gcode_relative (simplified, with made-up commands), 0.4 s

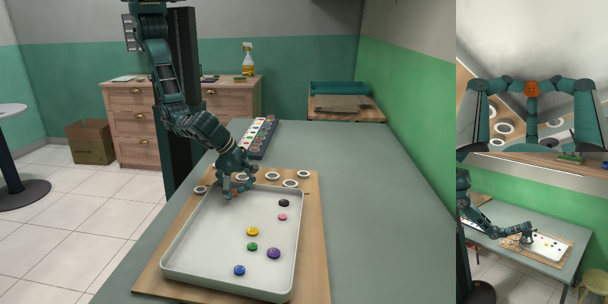R 408 351 23, 0 0 -100, 39 -92 0, 25, tips 0 -21 136, 18 10 136, -18 11 136. Base. Camera 1164 508 509, -89 -20 -41, -20 98 -4

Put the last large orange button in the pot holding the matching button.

G91 G1 X-21.8 Y1.5 Z43.4 A0.0 B0.0 C0.0 S10.4
